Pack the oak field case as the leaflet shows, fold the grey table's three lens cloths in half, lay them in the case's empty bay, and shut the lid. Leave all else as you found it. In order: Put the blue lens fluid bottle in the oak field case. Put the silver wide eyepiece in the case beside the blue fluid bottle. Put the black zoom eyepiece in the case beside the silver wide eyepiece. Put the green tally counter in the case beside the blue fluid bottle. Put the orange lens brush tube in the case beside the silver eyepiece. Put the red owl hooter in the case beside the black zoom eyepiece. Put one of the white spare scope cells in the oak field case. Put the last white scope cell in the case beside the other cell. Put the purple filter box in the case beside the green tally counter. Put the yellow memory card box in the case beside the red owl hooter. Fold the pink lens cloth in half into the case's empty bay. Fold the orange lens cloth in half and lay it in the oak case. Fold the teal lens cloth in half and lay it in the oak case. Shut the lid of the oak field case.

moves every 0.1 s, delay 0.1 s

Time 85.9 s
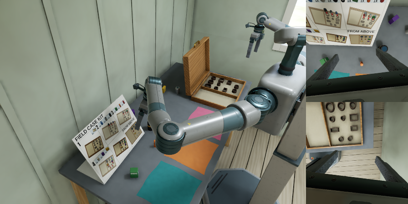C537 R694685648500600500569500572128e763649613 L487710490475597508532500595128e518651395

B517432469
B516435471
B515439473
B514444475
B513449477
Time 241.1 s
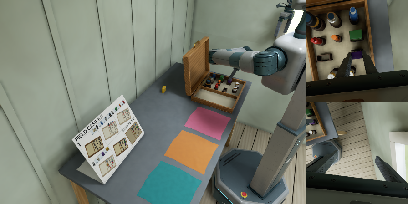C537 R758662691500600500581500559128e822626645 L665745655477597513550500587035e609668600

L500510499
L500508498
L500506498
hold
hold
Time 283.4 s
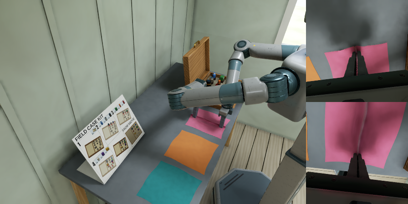C537 R617759524500600500553500585002e648649590 L576759549500600500553500585004e535669479

hold
L502501500500500500497
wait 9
R502499500 L501499500
R502496500 L501496500
R502492500 L501492500
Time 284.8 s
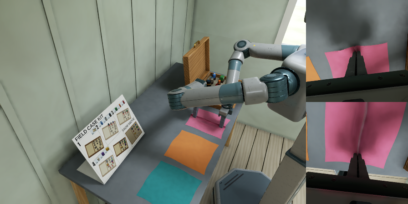C537 R617759524500600500553500585002e648649590 L576759549500600500553500585002e535669479

R501488500 L501488500
R501484499 L502483499
R501481499 L502480499
R501478499 L502478500
R501477500 L501477500499500500500
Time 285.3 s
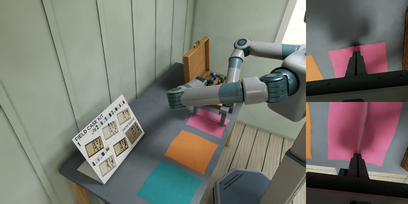C537 R617755524500600500553500585002e648646590 L576755549500600500553500585002e534666478

R501476500 L501476500
R501476500500500499500 L501476500
R502476500 L501476500
R501476500e501480503 L501476500
R502476500 L501475500
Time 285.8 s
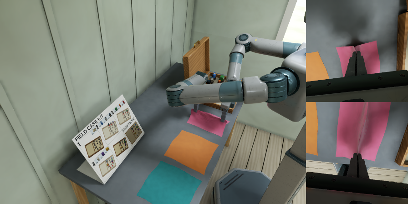C537 R616745524500600500553500585002e649639591 L576746549500600500553500585002e533662478

R501476500 L502476499
R501477499500501500500 L502477500
R501478500 L501477500
R502481500 L501480500
R502483499 L501483500e497489502
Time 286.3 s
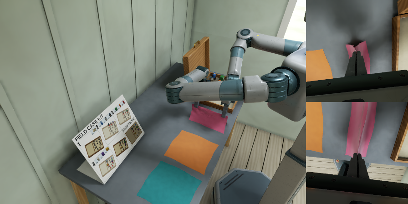C537 R616736524501600500553500585002e649631592 L576736549500600500553500585002e532657478

R501487499 L502487500
R501490500 L502490500
R501494500
L501496500
hold
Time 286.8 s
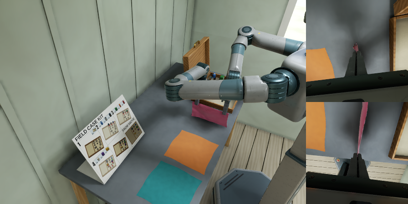C537 R616731524501600500554500584002e650628593 L576731549500600500553500585002e531654479

hold
hold
hold
hold
hold
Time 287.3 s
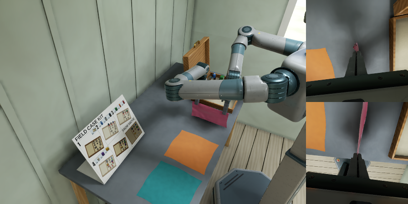C537 R616731524501600500554500584002e650628593 L576731549500600500553500585002e531654479

hold
hold
hold
hold
hold
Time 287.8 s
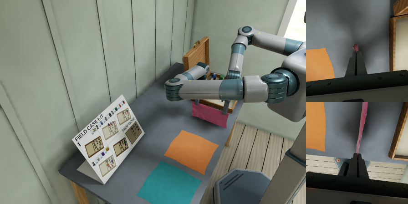C537 R616731524501600500554500584002e650628593 L576731549500600500553500585002e531654479

hold
hold
hold
R502500501 L502500501
R503501503 L503501503
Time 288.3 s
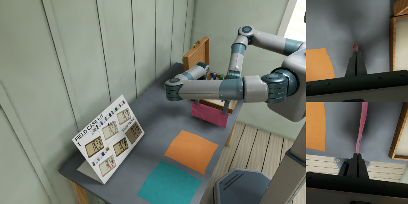C537 R616731524501600500554500584002e650628593 L576731549500600500553500585002e531654479

R504503507 L504503506
R506505511 L506505510
R507508515 L507507514
R508510518 L508509518
R509512519 L509511520
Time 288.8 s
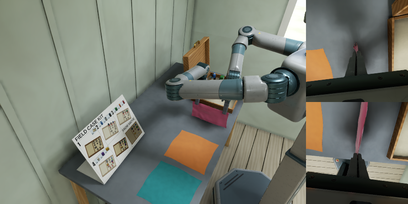C537 R618732527501600500554500584002e652628595 L577732552500600499553500585002e532655482

R510513520501500501500 L509513520
R509514520e513504513 L509514519
R509515520 L509515519
R509515520 L509515519
R509516519 L509516519
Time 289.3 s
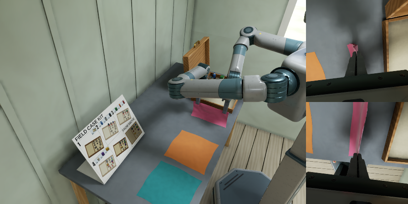C537 R621738535500600501553500585002e657631600 L580738560500600499553501585002e536659490

R509516519500499500500 L508516518
R508517518 L508517517
R508518517 L508517517
R508518517 L508518516
R508518516 L507518516501499500500
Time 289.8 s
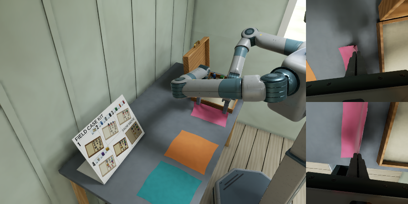C537 R624745543500600500553500585002e662635605 L583745568500600499553501585002e540663497

R508519516 L507518515
R507518515 L507517514
R506516514500499501500 L506516513
R506513511 L505513511e509506511
R505511509 L504511508e508504510
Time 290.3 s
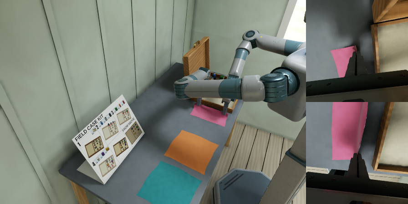C537 R627753549500600500552500585002e667640608 L586753574500600500553500585002e545668502

R504508506 L504507506
R503505504 L503505504
hold
R501501501
hold
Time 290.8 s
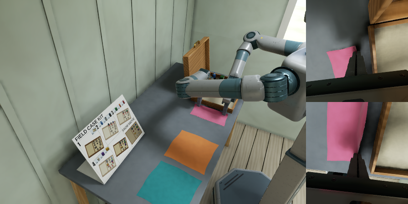C537 R628756552499600500552500585002e669642609 L587757577500600500553500585002e547669505

hold
R501497500 L501497500
R500495500 L500494500
R500490500 L500490501500499500500
R500486501 L500486501
R500481502500499499500 L500481502
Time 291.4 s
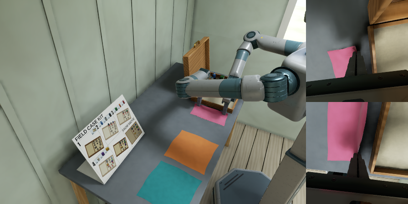C537 R628755553499600500552500585002e670641609 L587756577500600500552500585002e547669505

R501478503 L500477503
R501475504 L500474504500499501500
R501474506e505477505 L500474505
R502475509e508477505 L502475507
R504477511499500500500 L504476510
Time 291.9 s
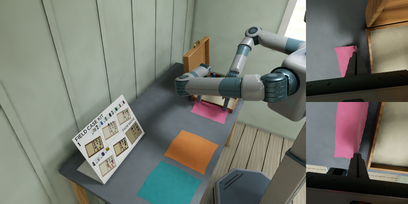C537 R628747554500600500551500586002e671634611 L587747579500600500551500586002e546664506

R507481515 L507479515
R509484518 L509483518499499500500
R510489521499500500500 L510489521499499501500
R511493522499500501500 L511493522
R512497522 L512496523499500501500
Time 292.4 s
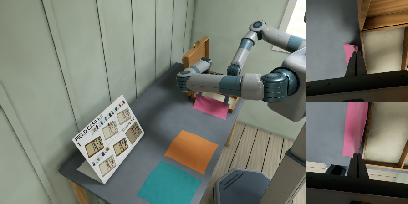C537 R630739561500600499551501586002e678626614 L589739585500600499551501586002e549661511

R513499522499499501500 L512498523499500501500e519495525
R513499523 L512499522499500501500e520496525
R513499523 L512499522
R512499523499500500500 L512499522499500501500
R512500523499500501500 L512499522
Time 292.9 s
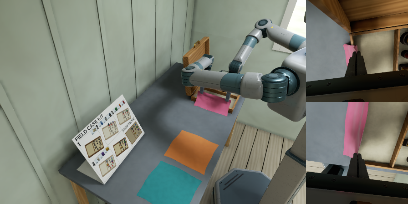C537 R635739570499600498550503586002e688625619 L593739595498600497550503586002e556659521

R512502522e523499508 L512501522499500501500
R512504522499500501500e523499508 L512503522499500501500
R512505521498500501500e525504508 L512505522499500501500
R511507520498500501500e528513509 L511507521499500502500
R511510519498500501500e532520510 L511510519498500502500
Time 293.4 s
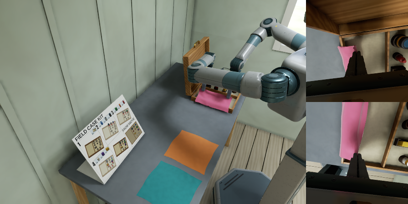C537 R640740580498600496550505586002e698624623 L598740604497600495550505586002e566659530

R511511519498500502500e530521508 L511511518498500502500
R511514518498500502500 L510513517498500502500
R510515517497500502500 L509514516498500502500
R509516515 L508516514498500502500
R508516513497500502500 L508516513498500502500
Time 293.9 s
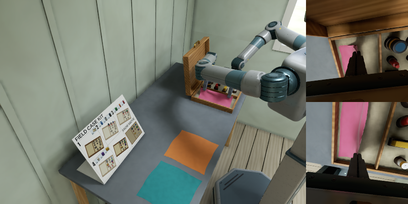C537 R644745588496600492550509586002e710631626 L603745612495600492550510586002e579661538

R507515511 L507515511498500502500
R507514509498500502500 L507513510498500502500
R506512508498500501500 L506512508
R505510507 L505510507499500501500
R504509506499500501500 L503509505499500501500
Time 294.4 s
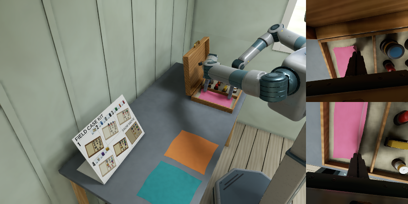C537 R647751593493599488550513586002e716636627 L606751618493599488550514586002e593664544

R503507504499500501500 L503506503
R502505503 L502504502
R501503502e506510500 L501502501500500501500
hold
hold
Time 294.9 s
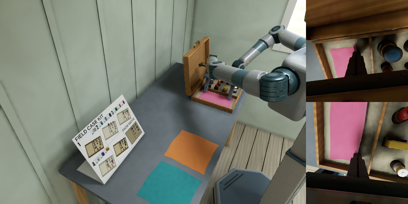C537 R648755596492599487550515585002e719639627 L607755620492599487550515585002e600665547

hold
hold
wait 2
R500499497 L499498496
hold
R499499497
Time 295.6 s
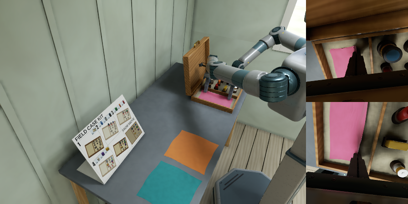C537 R648755596492599487550515585002e720640627 L607755620492599487550516585002e601665547

hold
hold
hold
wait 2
R500499499500500500510 L500499497500500500510
hold
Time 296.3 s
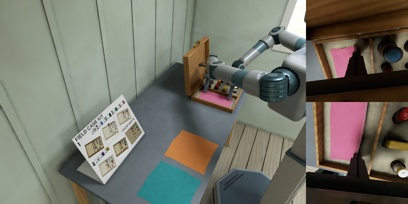C537 R648755595492599487550515585002e720640627 L607755620492599487550516585002e600665547

hold
hold
R500499498500500500508 L500498498500500500508
hold
R500498499 L500497498
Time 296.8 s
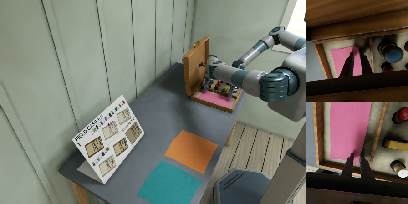C537 R648755595492599486550516585020e720640627 L607755620492599486550516585020e600665547

R501495500 L500494499
R501492501 L501492499
R501490500 L501490500501500499500
R501489500501500499500 L502489500502500499500
R502485501502500498500 L501485500503500499500
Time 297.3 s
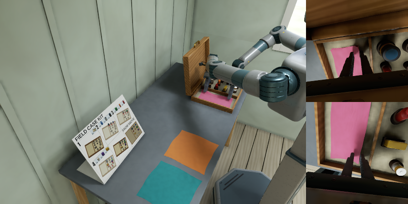C537 R649753596492599486550516585020e721639627 L607753620492599487550516585020e600664547

R501479501504500498500 L501479499503500498500
R499473499505500497500 L499473497504500497500
R496470491506500497507 L496470491506500496507e460487488
R490470481507500496500 L490470482507500496500
R485473470507500496504 L485473471507500496504
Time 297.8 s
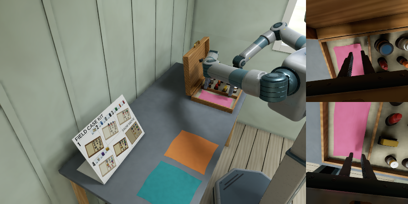C537 R648744595495600492550509586027e719633627 L607743620495600493550509586027e590661544

R481479463506500496500e454485492 L482478463506500496500
R480485458505500497500 L480484459504500496500
R481491456503501498500 L481491456
R481496454502501499505 L481496454501500498505
R482499454 L482499453
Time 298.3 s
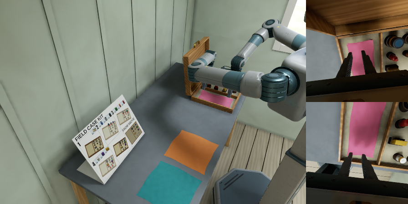C537 R641737580500600500551500586036e702627624 L599736605499600500550500586036e565658530

R481501453 L481500453e466501465
R481501453 L481501453499501500500
R481501452499501500505e458510481 L481501453499501500505
R481501453e459509480 L482501453
R481501453e458507478 L482501453
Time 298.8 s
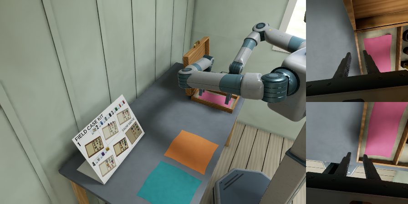C537 R632737561500600500552500586041e684631618 L591737586499600501551500586041e550659514

R482501453e460509477 L482501454499501500500
R482501453500500500504 L483502454499501500504
R482501454 L483502455
R483501456500501500500 L484501456
R484501459 L485501459
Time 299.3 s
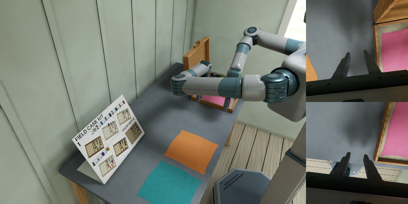C537 R624738542501600500552499585045e666634608 L583738568499600501552500585045e539659498

R486501462500501501504 L486500463499501500504e485496466
R488501467 L488500468e488495471
R490500472 L490500473
R492500477 L493500477
R493500481 L494500482
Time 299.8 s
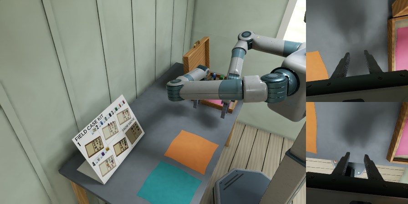C537 R618738528500600501553499585049e654637598 L577738554499600500553500585049e533658484

R495500486 L496499486500500500500
R497499490 L497499491
L499499494
hold
hold
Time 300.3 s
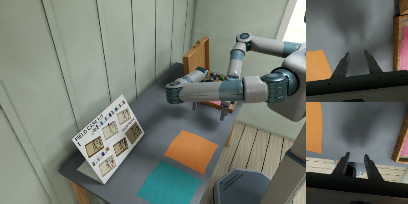C537 R616739523500600500553499585049e650639593 L575738549500600500553500585049e531658478

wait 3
R502500500 L503500501
R503500501 L503500502
hold
L502499501
hold
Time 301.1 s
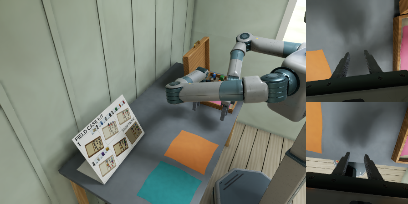C537 R616739524500600500553500585049e651639594 L576739549500600500553500585049e532658478

R501499499
hold
B500501500
B497506500
B493516500
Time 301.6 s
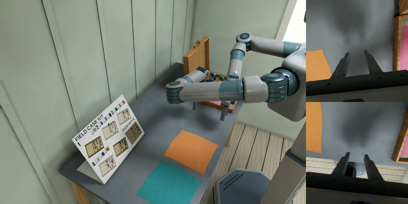C537 R616739523500600500553500585049e650639593 L576738549500600500553500585049e531658478

B488528500
B483539500
B479548500
B477555501
B475559501
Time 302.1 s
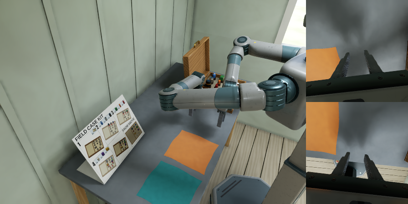C537 R606739506500600500553500585049e642639579 L566738532499600500553500585049e523658463

B474562500
B473562500
B474560501
B476556501
B479550500
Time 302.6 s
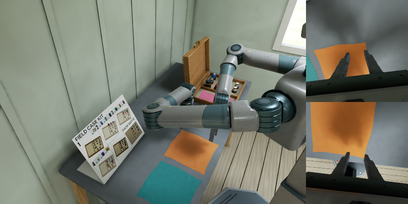C537 R588739476500600500553499585049e624639549 L547738501500600500552500585049e505658433

B482542500
B486532500
B490522500
B495511500
hold
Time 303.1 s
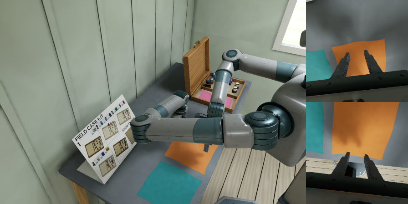C537 R578739459500600501553499585049e613639530 L538739485500600500553500585049e494658415

hold
hold
hold
hold
R501503499 L501502499
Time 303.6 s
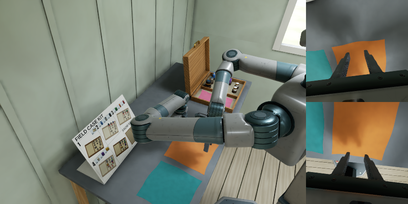C537 R578739460500600500553500585049e612639530 L538738485500600500553500585049e494658414

R502507501 L502506501
R503514502 L503514503
R503520502 L503519503
R503526502 L503523502
R504528501 L503523501
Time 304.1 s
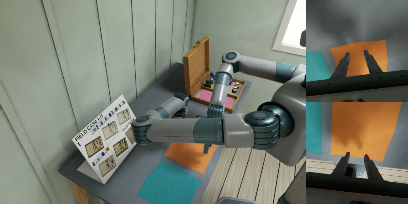C537 R579744460500600500553500585049e612642529 L538743486500600500553500585049e494660415

R503527501 L503521501
R504525501 L503518502501501500500
R503522501 L503515502
R503520501 L502513501
R502516501 L502509500500500500500
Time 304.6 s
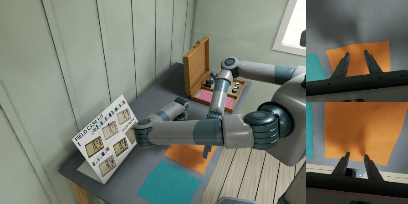C537 R580755460500600500553500585049e613650528 L539752486500600500553500585049e496665415

R502513501 L501506500
R502509500
R502506500
R501503500
hold
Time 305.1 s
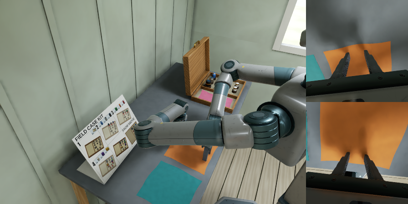C537 R580759461500600500553500585049e614654528 L539754487500600500553500585049e497667415

R501501500500501500496
hold
hold
hold
R501501500500500500495
hold
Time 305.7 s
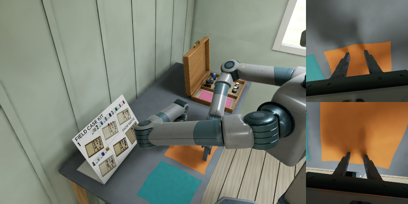C537 R580759460500600500553500585045e614654528 L539754486500600500553500585049e497667415

hold
hold
R501501500501500501496
hold
hold
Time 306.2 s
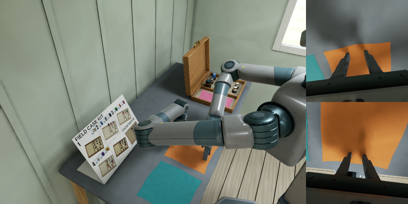C537 R580759460500600500553500585037e614654528 L539754486500600500553500585049e497667415

R502501501500500500500
hold
R502501501500500500495
hold
hold
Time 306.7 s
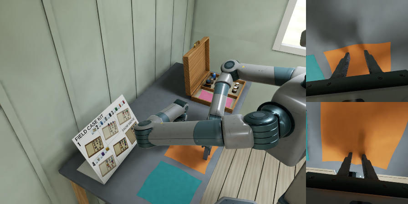C537 R580759461500600500553500585033e614654528 L539754486500600500553500585049e497667415

R501501500
R501501500500500500496
hold
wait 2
R501501500500500500495
hold
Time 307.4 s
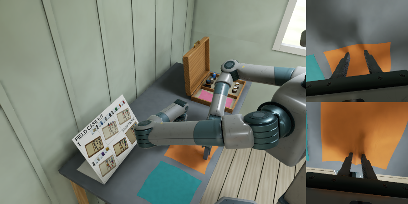C537 R580759461500600500553500585029e614654528 L539754486500600500553500585049e497667415

hold
hold
R501501500500500501496
hold
hold
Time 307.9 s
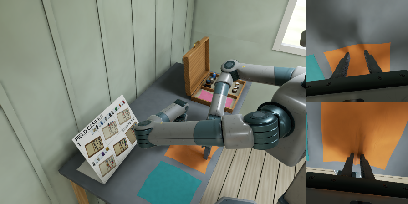C537 R580759461500600500553500585021e614654528 L539754486500600500553500585049e497667415

hold
R501501500500500500496
hold
R501501500500500500495
hold
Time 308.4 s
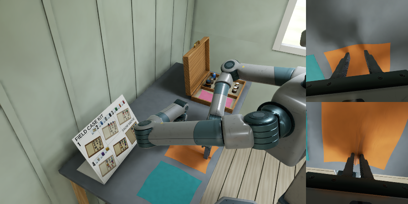C537 R580759461500600500553500585013e614654528 L539754486500600500553500585049e497667415

R501501500500501500496
hold
R501501500500500500497
hold
R502501500500500501497
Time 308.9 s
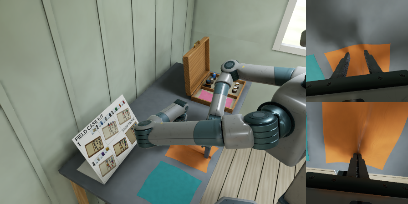C537 R580759461501600500553500585003e614654528 L539754486500600500553500585049e497667415

hold
hold
R502501500500500500505
hold
hold
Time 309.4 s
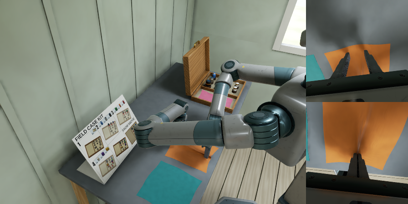C537 R580759461500600500553500585002e614654528 L539754486500600500553500585049e497667415

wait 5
L502501500
L502503500
L502506500
L502508500
L502509500
L502509500
